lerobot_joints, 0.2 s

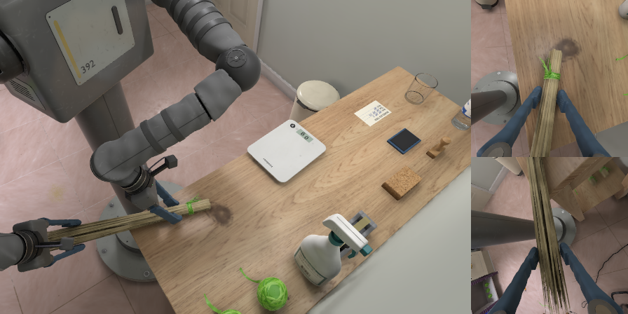R joints -51 44 23 137 -136 101 -59, 158 -301 21, -9 49 -87, 66 -62 -42, 46. L joints 78 -15 -116 101 -155 112 136, 330 -113 23, 37 20 -91, 73 -67 15, 34. Camera 622 -362 799, -25 52 -81, 86 51 6
{"right_j1.pos": -51.2, "right_j2.pos": 43.7, "right_j3.pos": 23.4, "right_j4.pos": 136.6, "right_j5.pos": -136.3, "right_j6.pos": 101.4, "right_j7.pos": -59.1, "right_grip.pos": 37, "left_j1.pos": 78.0, "left_j2.pos": -15.2, "left_j3.pos": -116.1, "left_j4.pos": 100.8, "left_j5.pos": -155.4, "left_j6.pos": 112.1, "left_j7.pos": 135.9, "left_grip.pos": 27}

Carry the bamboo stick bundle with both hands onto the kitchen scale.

{"right_j1.pos": -51.6, "right_j2.pos": 44.1, "right_j3.pos": 24.8, "right_j4.pos": 137.9, "right_j5.pos": -135.9, "right_j6.pos": 102.4, "right_j7.pos": -58.5, "right_grip.pos": 29, "left_j1.pos": 79.1, "left_j2.pos": -15.0, "left_j3.pos": -115.4, "left_j4.pos": 102.0, "left_j5.pos": -154.8, "left_j6.pos": 112.8, "left_j7.pos": 135.6, "left_grip.pos": 0}
